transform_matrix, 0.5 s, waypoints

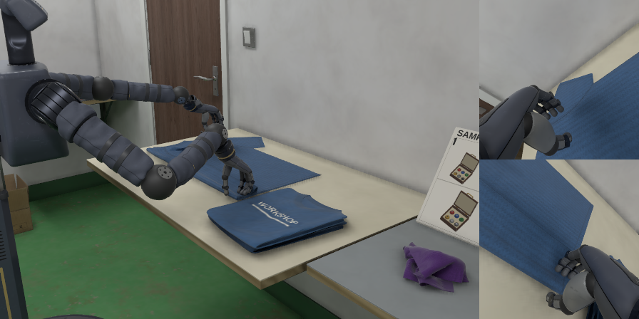R 593 -270 822, -17 0 -99, 99 0 -17, 38, tips 15 20 124, 21 73 125, 3 73 125, -12 74 121, -28 76 109. L 834 213 888, 24 0 -97, -97 0 -24, 39, tips 15 -20 124, 21 -74 126, 4 -74 125, -12 -74 121, -28 -75 109. Base. Camera -330 -1620 1489, 54 77 -32, 81 -58 -2
right matrix: 0.000 0.986 -0.169 0.593 1.000 -0.001 -0.005 -0.270 -0.005 -0.169 -0.986 0.822; gripper: 0.038; thumb: 0.015 0.020 0.124; index: 0.021 0.073 0.125; middle: 0.003 0.073 0.125; ring: -0.012 0.074 0.121; little: -0.028 0.076 0.109
left matrix: 0.001 -0.970 0.242 0.834 -1.000 0.000 0.000 0.213 0.000 -0.242 -0.970 0.888; gripper: 0.039; thumb: 0.015 -0.020 0.124; index: 0.021 -0.074 0.126; middle: 0.004 -0.074 0.125; ring: -0.012 -0.074 0.121; little: -0.028 -0.075 0.109
base: 0.000 0.000 0.000

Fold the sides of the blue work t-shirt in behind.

right matrix: 0.000 1.000 -0.010 0.613 1.000 0.000 -0.007 -0.268 -0.007 -0.010 -1.000 0.891; index: 0.021 0.073 0.126; middle: 0.004 0.073 0.126; ring: -0.012 0.073 0.121; little: -0.028 0.075 0.109
left matrix: 0.000 -0.971 0.241 0.834 -1.000 0.000 -0.001 0.213 0.001 -0.241 -0.971 0.888; gripper: 0.038; index: 0.021 -0.074 0.125; ring: -0.013 -0.073 0.122
